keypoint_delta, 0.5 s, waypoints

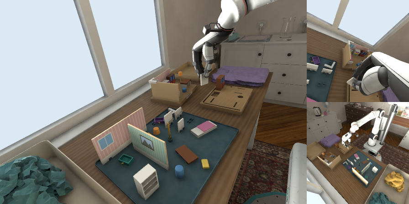R 198 262 707, 2 100 1, -43 0 90, 1, tips 21 56 176, 34 78 178, 8 78 178, -15 61 79, -31 59 72. Base. Camera 486, -7 47 88, 99 14 0

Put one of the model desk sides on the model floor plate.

R629485600504500495527500490t501512496i499494498m500494498r500501500l501499500
